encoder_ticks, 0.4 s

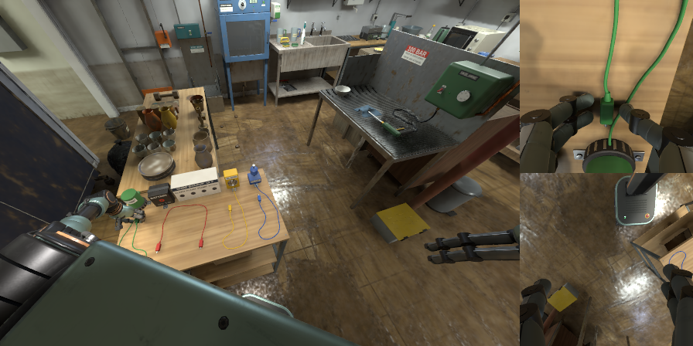R joints 13 120 139 -60 77 132, 314 -325 489, 0 0 -100, 0 100 0, 126, tips 0 -75 146, 12 74 147, -12 74 147. L joints -3 53 38 69 -52 -105, 285 721 20, 12 7 -99, -54 84 0, 29, tips 0 24 146, 12 -23 146, -12 -23 146. Torso joints 927. Base. Camera 125 25 824, 61 20 -77, 31 -95 0
2192,3416,3628,1366,2924,3550,126,0,-75,146,12,74,147,-12,74,147,2019,2648,2485,2837,1453,855,29,0,24,146,12,-23,146,-12,-23,146,927,0,0,2048

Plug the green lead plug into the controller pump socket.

2190,3417,3628,1367,2922,3548,126,0,-75,146,12,74,147,-12,74,147,2032,2644,2470,2832,1453,846,20,0,19,146,12,-18,147,-12,-18,147,927,0,0,2048
